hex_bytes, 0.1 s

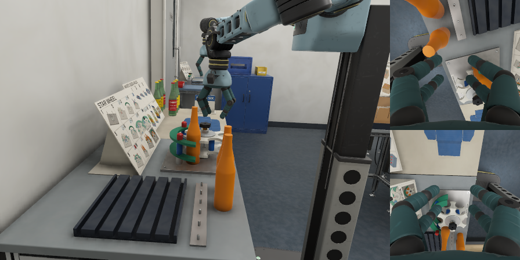R 67 109 1361, 3 100 3, 100 -2 -1, 45, tips 19 -31 131, 19 31 131, -19 31 131, -19 -31 131. L 72 188 833, 0 100 1, -94 0 33, 38, tips 18 27 131, 19 -27 131, -19 -27 131, -19 27 131. Base. Camera 426, 1 29 96, 100 -4 0

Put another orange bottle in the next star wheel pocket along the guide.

80080080080080080097680080080080080080080080080080080080090077F80E7FC7EB755A83800800800800800800800800800800800800800800800
